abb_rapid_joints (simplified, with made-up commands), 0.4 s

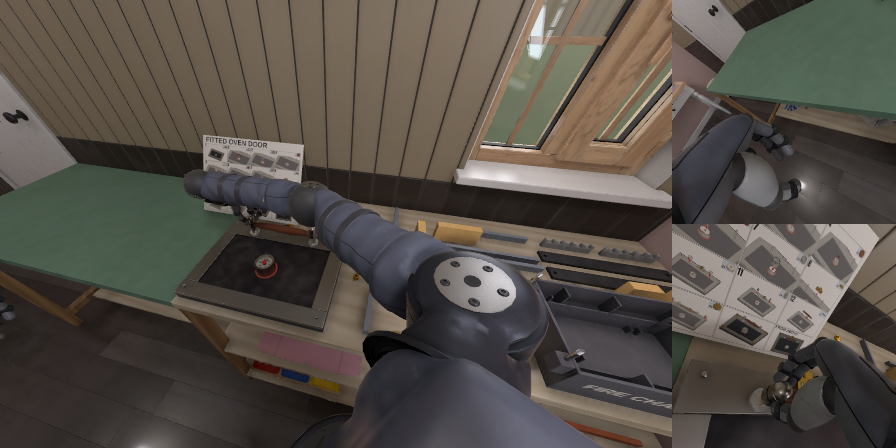R joints 77 20 -77 43 40 -99 108, 695 -329 100, 1 -1 -100, 5 -100 1, 19, tips 11 28 124, 24 63 125, 5 62 125, -10 43 56, -22 41 51. L joints 74 29 -63 61 59 -63 16, 737 207 154, 0 0 -100, -97 22 0, 29, tips 15 -24 125, 24 -69 125, 6 -69 126, -10 -40 66, -21 -39 60. Torso joints 659. Base. Head -51 42. Camera 102 -65 597, 47 -57 -67, -77 -63 0
T_ROB_R: MoveAbsJ [77.4,20.4,-77.4,43.3,40.2,-98.5,107.6], v10, fine, tool0;
T_ROB_R: g_MoveTo 19.3;
T_ROB_R: Set_thumb [11.1,28.1,124.3];
T_ROB_R: Set_index [23.7,63.0,125.0];
T_ROB_R: Set_middle [4.6,61.9,124.9];
T_ROB_R: Set_ring [-9.8,42.9,55.9];
T_ROB_R: Set_little [-21.6,41.3,50.9];
T_ROB_L: MoveAbsJ [74.2,29.1,-63.5,61.3,59.3,-63.3,15.9], v10, fine, tool0;
T_ROB_L: g_MoveTo 29.4;
T_ROB_L: Set_thumb [14.9,-24.3,124.9];
T_ROB_L: Set_index [24.1,-68.5,125.4];
T_ROB_L: Set_middle [5.9,-69.1,125.7];
T_ROB_L: Set_ring [-9.8,-40.4,65.7];
T_ROB_L: Set_little [-21.4,-39.4,59.6];
Set_torso [658.5];
Set_base [0.0,0.0,0.0];
Set_head [-50.8,42.1];

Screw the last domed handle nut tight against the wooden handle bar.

T_ROB_R: MoveAbsJ [77.4,20.1,-77.2,42.7,40.4,-98.6,107.3], v10, fine, tool0;
T_ROB_R: g_MoveTo 35.4;
T_ROB_R: Set_thumb [13.5,20.1,124.2];
T_ROB_R: Set_index [24.0,70.9,124.9];
T_ROB_R: Set_middle [5.3,71.5,125.0];
T_ROB_R: Set_ring [-9.8,41.4,59.9];
T_ROB_R: Set_little [-21.6,39.8,54.4];
T_ROB_L: g_MoveTo 29.6;
T_ROB_L: Set_thumb [15.0,-24.0,124.9];
T_ROB_L: Set_ring [-9.8,-39.8,64.9];
T_ROB_L: Set_little [-21.1,-38.9,59.3];
